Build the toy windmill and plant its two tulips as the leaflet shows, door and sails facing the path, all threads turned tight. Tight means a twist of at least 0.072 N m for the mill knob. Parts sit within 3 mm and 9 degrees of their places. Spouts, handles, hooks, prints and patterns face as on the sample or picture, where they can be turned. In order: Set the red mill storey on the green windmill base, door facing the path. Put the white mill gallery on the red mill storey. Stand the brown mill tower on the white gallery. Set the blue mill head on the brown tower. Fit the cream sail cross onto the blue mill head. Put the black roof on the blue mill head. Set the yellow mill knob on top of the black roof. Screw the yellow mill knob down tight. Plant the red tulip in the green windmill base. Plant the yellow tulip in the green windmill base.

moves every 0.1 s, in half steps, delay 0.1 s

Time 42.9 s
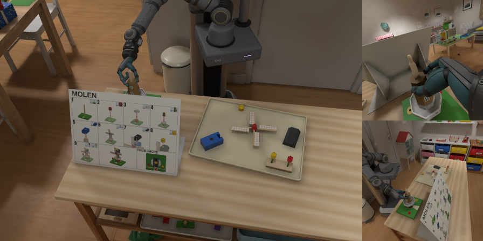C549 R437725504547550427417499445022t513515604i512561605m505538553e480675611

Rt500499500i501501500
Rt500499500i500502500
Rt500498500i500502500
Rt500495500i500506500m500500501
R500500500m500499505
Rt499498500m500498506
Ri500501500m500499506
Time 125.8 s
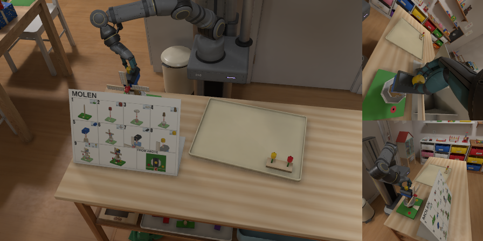C549 R438705503500600500575500434019t513524604i521555606m505556605e489662544

R500498500500550500500
R498498499502582501500e563450518
R498498499502604501500
R500500500500616500500
R499500502500618500500
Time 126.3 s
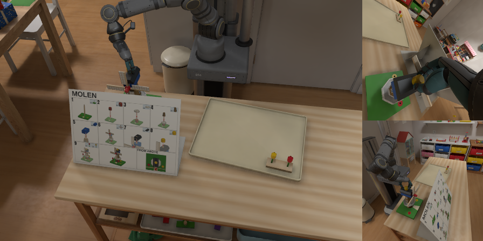C549 R437705503500600501530501405019t513523604i521554605m505555605e499654547

R499500502500618500500e584454565
R499500502500618500500
R499500502502618501500e563476552
R499502502502618501500e568494504
R498502499500618503500
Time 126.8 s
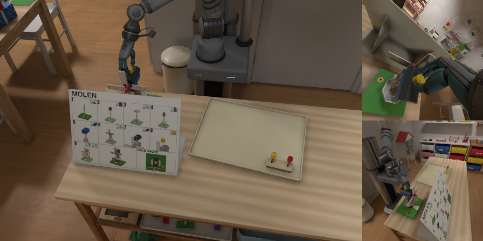C549 R438705504501600501440501420019t513524604i521554605m505555605e517644561

R498500499500618503500
R500498500502618504500
R498498499502618504500
R498498499502620501500
R498500499502620501500
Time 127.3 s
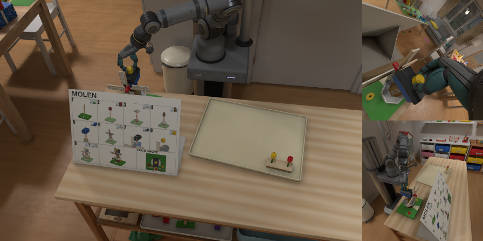C549 R438705503500600500401500510019t513523604i521554605m505555605e537661533

R497500500500620500500e454598413
R499500502502610501500
R499500502500594500500
R499500502500572500500t500505499i499497500m500498500
R499498502500550500500t500501500i500501500m500501500
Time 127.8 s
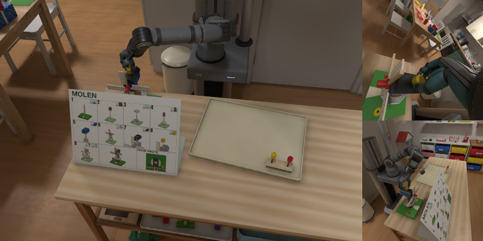C549 R438705503500600500439500579019t513522604i521554605m505554605e524677519

R500498500500522500500t500499500
R500498500498492499500t500499500i500502500m500502500
R500498500498456499500t500499500i500503500m500503500
R500498500498420499500t500498500i500503500m500503500e570466523
R500498500500396500500t500496500i500505500m500504500
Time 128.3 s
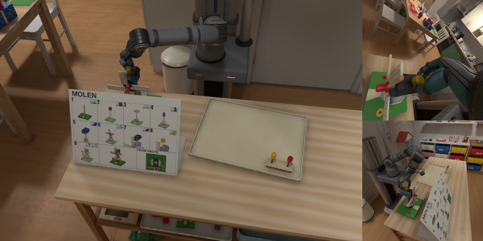C549 R438705503500600500434500575024t513520605i521557606m505557605e524677519

R499498502500384500500
R499500502500382500500t500499500m500502500
R499502502502382501500i499501500
R497502500500382503500
R497500500500382500500
